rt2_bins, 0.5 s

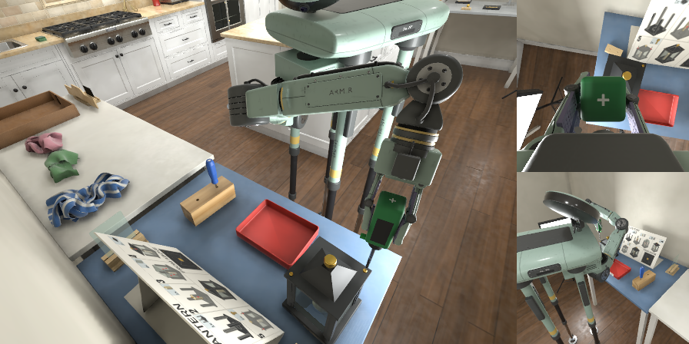R 401 549 1106, 39 24 -89, 52 -85 0, 42. Base. Camera 714 711 1505, -32 -68 -66, -87 48 -7

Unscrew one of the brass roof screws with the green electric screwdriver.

0 128 128 117 128 128 128 187 128 128 128
